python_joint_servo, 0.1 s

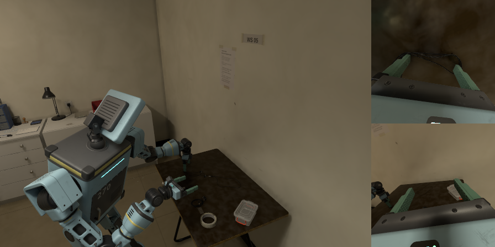R joints 45 -4 -49 108 -162 40 1, 455 193 305, 53 85 -8, 85 -53 0, 100. L joints 8 43 48 66 -144 93 137, 189 743 12, -3 -1 -100, -13 99 0, 109. Torso joints 453. Camera 886 -737 1084, -38 84 -39, 92 39 -7
right.servo_j([0.790, -0.072, -0.863, 1.879, -2.832, 0.702, 0.023])
right.gripper.move(0.100)
left.servo_j([0.146, 0.751, 0.841, 1.152, -2.512, 1.630, 2.387])
left.gripper.move(0.109)
torso.move(0.453)

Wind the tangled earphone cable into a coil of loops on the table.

right.servo_j([0.791, -0.074, -0.863, 1.878, -2.833, 0.702, 0.023])
left.servo_j([0.097, 0.792, 0.782, 1.131, -2.405, 1.573, 2.043])
left.gripper.move(0.110)
